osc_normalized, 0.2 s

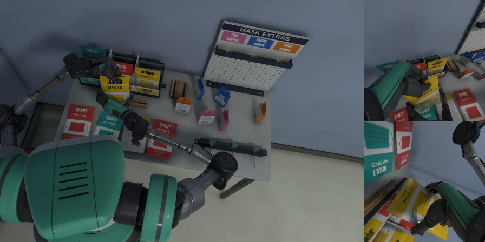R 486 32 966, 93 13 -35, -14 99 0, 96, tips 15 -15 121, 21 112 121, 4 109 123, -13 111 119, -28 108 100. L 516 26 1051, -11 -50 -86, -99 -3 14, 0, tips 16 -41 124, 21 -54 126, 4 -51 125, -12 -48 122, -28 -49 109. Base. Camera -65 -170 2043, 41 -7 -91, 12 -98 13

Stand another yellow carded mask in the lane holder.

[-0.091, -0.067, -0.002, 0.004, 0.088, -0.012, -1.00, 0.000, 0.000, 0.000, 0.000, 0.000, 0.000, 0.000, 0.007, -0.002, 0.000, -0.006, -0.001, 0.000, 0.000, 0.000, 0.104, 0.000, 0.048, 0.007, -0.018, -0.001, 1.00, 0.000, 0.000, 0.000, 0.000, 0.000, 0.000, 0.000, 0.000, 0.000, 0.000, 0.000, 0.000, 0.000, 0.000, 0.000, 0.000, 0.000, 0.000]
